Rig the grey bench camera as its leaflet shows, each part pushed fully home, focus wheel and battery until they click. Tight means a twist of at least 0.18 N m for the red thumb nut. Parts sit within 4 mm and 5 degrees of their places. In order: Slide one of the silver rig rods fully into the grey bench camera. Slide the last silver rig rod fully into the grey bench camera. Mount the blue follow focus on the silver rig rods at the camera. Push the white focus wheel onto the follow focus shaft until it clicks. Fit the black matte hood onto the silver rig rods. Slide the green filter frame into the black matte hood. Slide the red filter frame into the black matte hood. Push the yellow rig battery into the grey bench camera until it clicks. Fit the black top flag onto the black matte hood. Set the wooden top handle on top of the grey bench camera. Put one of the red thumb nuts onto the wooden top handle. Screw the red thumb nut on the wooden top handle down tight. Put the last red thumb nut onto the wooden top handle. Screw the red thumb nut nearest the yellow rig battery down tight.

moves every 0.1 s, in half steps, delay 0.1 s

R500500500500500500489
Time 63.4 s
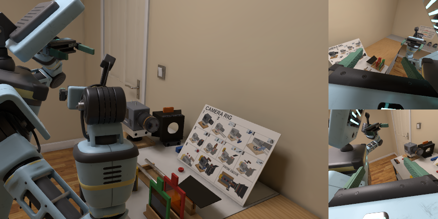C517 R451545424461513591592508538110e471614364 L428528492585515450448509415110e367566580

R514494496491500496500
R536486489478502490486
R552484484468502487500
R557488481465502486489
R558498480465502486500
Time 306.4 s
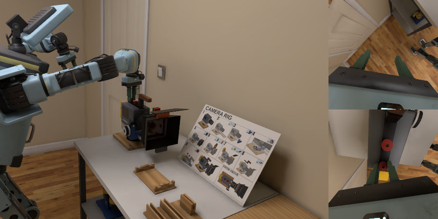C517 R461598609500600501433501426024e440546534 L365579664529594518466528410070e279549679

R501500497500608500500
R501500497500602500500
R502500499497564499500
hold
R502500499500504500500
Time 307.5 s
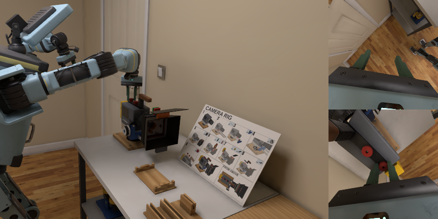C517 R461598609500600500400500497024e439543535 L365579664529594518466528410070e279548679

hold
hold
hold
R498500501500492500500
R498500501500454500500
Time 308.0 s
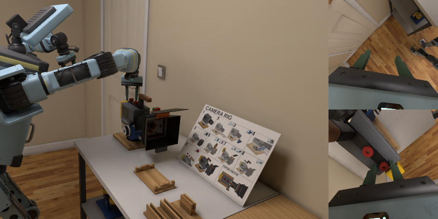C517 R461598609500600500400500496037e439543535 L365579664529594518466528410070e279548679

R500500500500412500500
R500500500500394500500
R500500500500392500500
R500500500500390500500
R500500500500390500500
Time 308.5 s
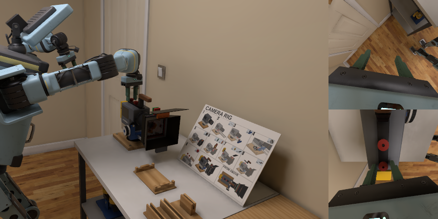C517 R461598609500600500437500422037e440545534 L365579664529594518466528410070e279548679

R500500500500392500500
R500500500500392500500
R500500500500390500500
R500500500500390500500
R500500500500390500500
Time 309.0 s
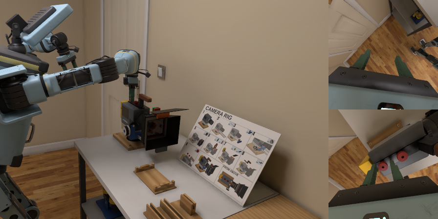C517 R461598609500600501535501406037e441548534 L365579664529594518466528410070e279548679

R500500500500392500500
R500500500500392500500
R500500500500390500500
R500500500500390500500
R500500500500392500500
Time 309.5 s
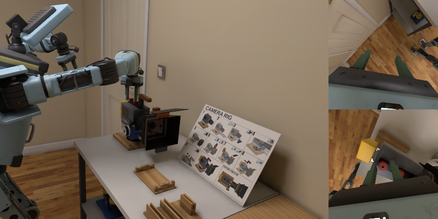C517 R461598609500600501598500482037e441550534 L365579664529594518466528410070e279548679

R500500500500392500500
R500500500500390500500e500498500
R500500500500392500500
R498500501500390500500
R498500501500392500500
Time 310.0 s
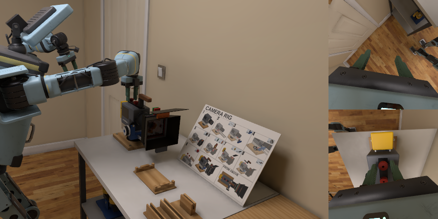C517 R461598609500600501566500575037e442551534 L365579664529594518466528410070e279549679

R500500500500392500500
R500500500500390500500
R500500500498390501500
R500500500497392499500
R500500500500392500500
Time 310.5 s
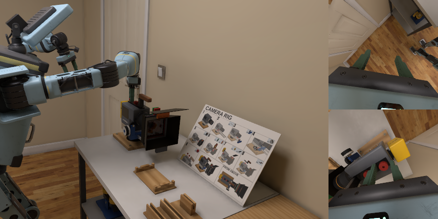C517 R461598609500600500469500595037e442553534 L365579664529594518466528410070e279549679

R500500500500392500500
R502500499500398500500
R500500500500436500500
R500500500500478500500
hold
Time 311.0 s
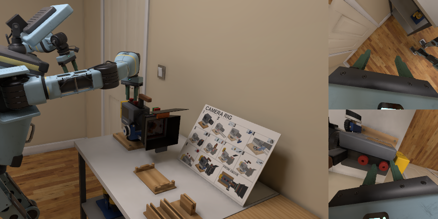C517 R461598609500600500410500544037e442554534 L365579664529594518466528410070e279549679

hold
R500500500500502500463
hold
R500500500500500500500
hold
R500500500500508500500
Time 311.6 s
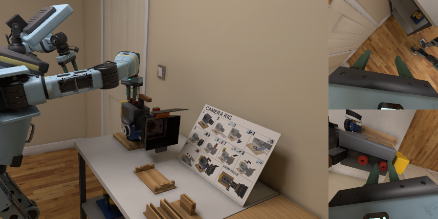C517 R461598609500600500410500544024e442554534 L365579664529594518466528410070e279549679

R500500500500546500500
R500500500500586500500
R502500499500606500500
R502500499500608500500e499490498
R502500499500608500500
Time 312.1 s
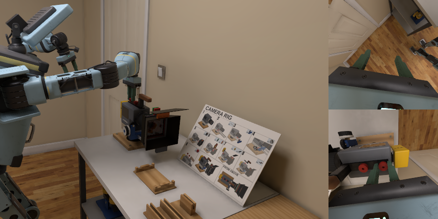C517 R461598609500600500446500584024e442554534 L365579664529594518466528410070e279549679

R502500499500610500500
R502500499500610500500
R502500499500610500500
R502500499500610500500
R502500499499610498500
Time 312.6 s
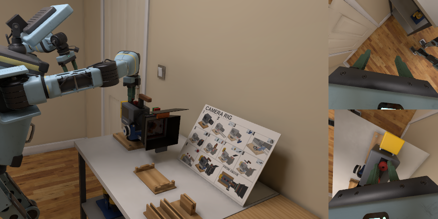C517 R461598609500600500545500589024e442552534 L365579664529594518466528410070e279549679

R502500499499610498500
R501500497500610500500
R501500497500608500500
R501500497499608498500e497486499
R501500497499608498500
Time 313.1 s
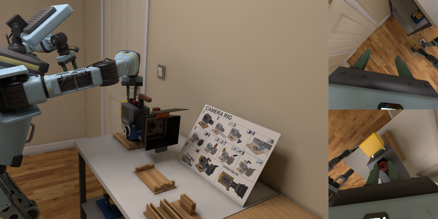C517 R461598609500600500600500507024e441551534 L365579665529594518466528410070e279549679

R501500497499610498500
R501500497499610498500
R501500497499608498500
R501500497499608498500
R501500497499608498500
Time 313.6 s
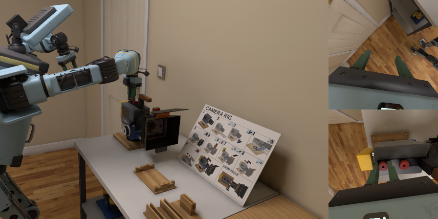C517 R461598609500600501557501418024e441549534 L365579664529594518466528410070e279549679

R501500497499610498500
R499500498499610498500
R499500498500608500500
R499500498500610500500e496486500
R499500498500610500500
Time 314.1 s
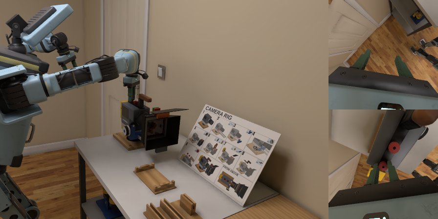C517 R461598609500600501459501409024e440547534 L365579664529594518466528410070e279549679

R499500498500608500500
R500500500500608500500
R502500499500602500500
R502500499500564500500
hold
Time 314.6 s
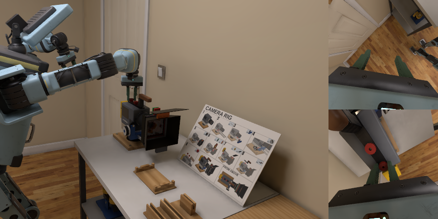C517 R461598609500600500401500486024e439544534 L365579664529594518466528410070e279548679

hold
hold
R502500499500500500513
hold
hold
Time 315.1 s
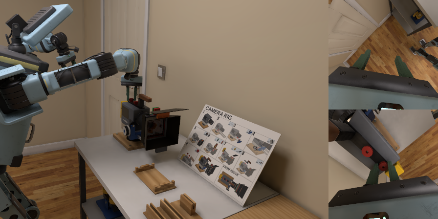C517 R461598609500600500400500496033e439544534 L365579664529594518466528410070e279548679

hold
R498500501500476500500
R498500501500434500500
R500500500500404500500
R500500500500396500500
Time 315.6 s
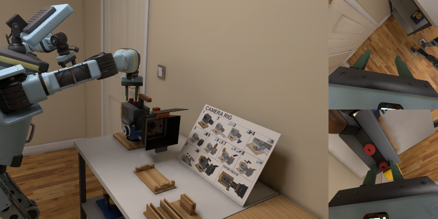C517 R461598609500600501404500474037e440544534 L365579664529594518466528410070e279548679

R500500500500394500500
R500500500500394500500
R500500500500394500500
R500500500500394500500
R500500500500394500500
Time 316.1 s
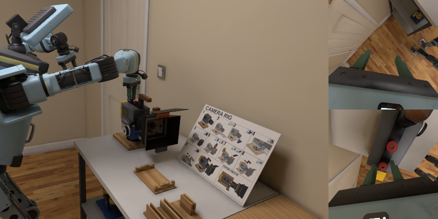C517 R461598609500600501470500405037e441547534 L365579664529594518466528410070e279548679

R500500500500394500500
R500500500500394500500
R500500500500394500500e500500500
R500500500500396500500
R498500501500394500500
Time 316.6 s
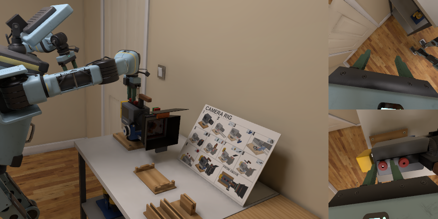C517 R461598608500600500564500423037e441549534 L365579664529594518466528410070e279548679

R500500500500394500500
R500500500500394500500
R500500500500394500500
R500500500500394500500
R500500500500394500500
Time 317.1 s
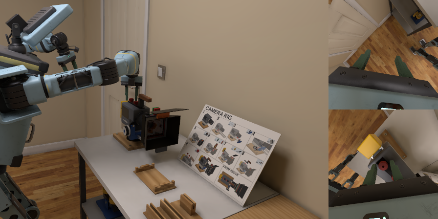C517 R461598609500600500599500512037e441550534 L365579664529594518466528410070e279548679

R500500500500394500500
R500500500500394500500
R500500500500394500500
R500500500498418501500
R500502500498460501500
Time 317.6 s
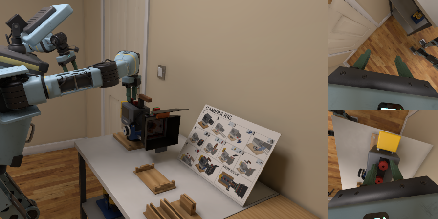C517 R461598609500600501543499590037e442552534 L365579664529594518466528410070e279548679

R498500501500490500500
R500500500
hold
R500500500500500500463
hold
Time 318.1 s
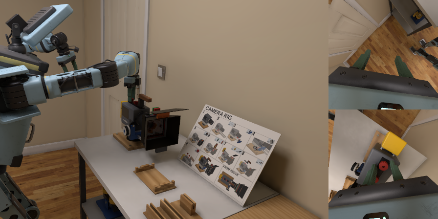C517 R461598608500600500526500597037e442552534 L365579664529594518466528410070e279548679

hold
hold
hold
hold
R500500500500524500500
R500500500500566500500
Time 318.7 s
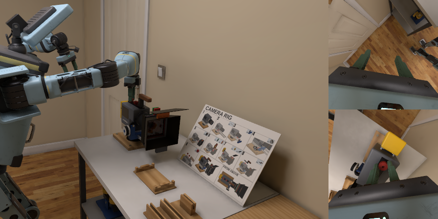C517 R461598609500600500528500596025e442552534 L365579664529594518466528410070e279548679

R500500500500592500500
R500500500500600500500e498488497
R500500500500602500500
R500500500500602500500
R500500500500602500500
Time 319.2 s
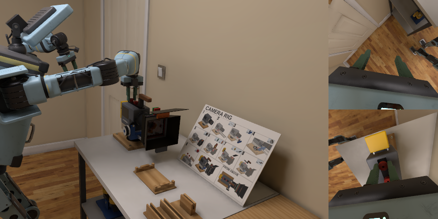C517 R461598609500600500592500540025e441551534 L365579664529594518466528410070e279549679

R500500500500602500500
R500500500500604500500
R500500500500602500500
R502500499500602500500
R502500499500604500500
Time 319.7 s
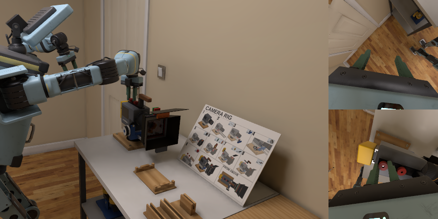C517 R461598609500600500585500447025e441550534 L365579664529594518466528410070e279549679

R502500499499602498500
R502500499499602498500
R502500499500604500500
R502500499500604500500e496486500
R501500497499604498500
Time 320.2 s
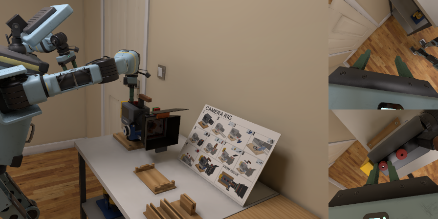C517 R461598609500600501505501400025e441548534 L365579664529594518466528410070e279549679

R501500497499606498500
R499500498500582500500
R499500498500540500500
hold
hold
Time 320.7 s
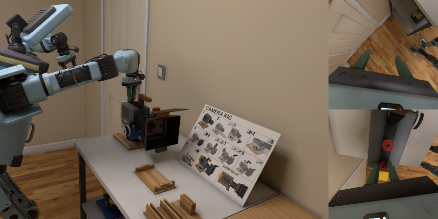C517 R461598609501600501443501418024e440546534 L365579664528594518466528410070e279548679

R501500497498502501513
hold
R500500500
hold
hold
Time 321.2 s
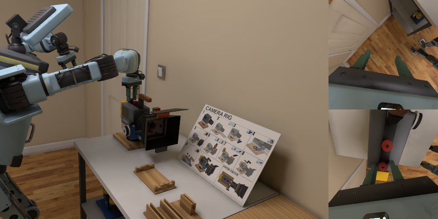C517 R461598608500600500443500418037e440546534 L365579664529594518466528410070e279548679

hold
hold
R500460500
R500426493502500499505
R497428464504496495500
R493454429503494493510
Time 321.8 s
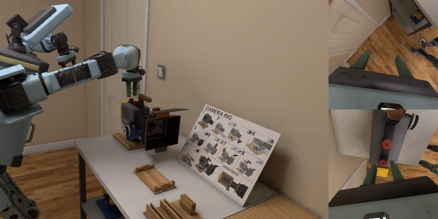C517 R461590608501600500443501418038e439542534 L366579664529594518466528410070e279548679

R495472404505492492500
R493488394506490491506
R492494389507490489500
R491494390507490489506
R491494390505490490500
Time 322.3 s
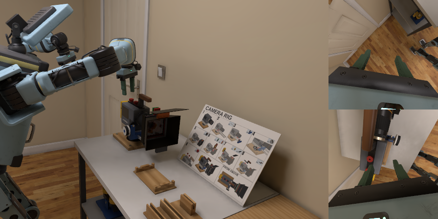C517 R459583583510599506450510414054e446535504 L366579664529594518466528410070e279548679

R491494390504492491506e493502379
R491494390504492491500e484506380
R491492390504490488503
R492496389504490488500
R492490389504490488500
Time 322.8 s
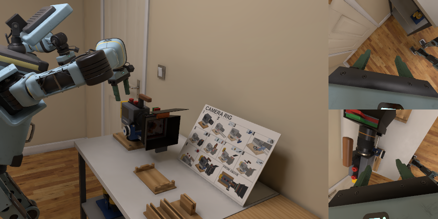C517 R456581554520597513459520411069e444537470 L365580664528594518465528410070e279548679

R491492390503490489500
R492494397503492489500
R495496428502494492500
R496500463
R499500487
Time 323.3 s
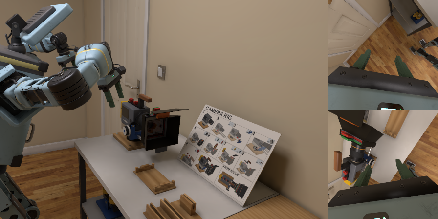C517 R454579527529594518468527409069e433549443 L365579664529594518466528410070e279548679

hold
R500500500500500500500
R500500500
hold
hold
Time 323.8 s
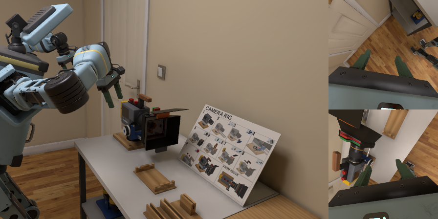C517 R454579525529594518469527409069e432550442 L365579664529594518466528410070e279548679

hold
hold
hold
hold
hold
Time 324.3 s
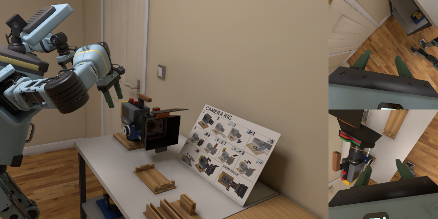C517 R454579525529594518469527409069e432550442 L365579664529594518466528410070e279548679

hold
hold
hold
hold
hold
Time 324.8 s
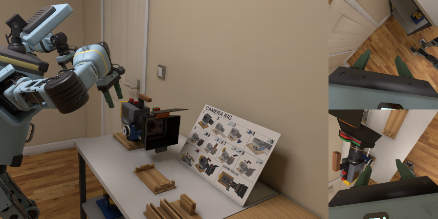C517 R454579525529594518469527409069e432550442 L365579664529594518466528410070e279548679

done
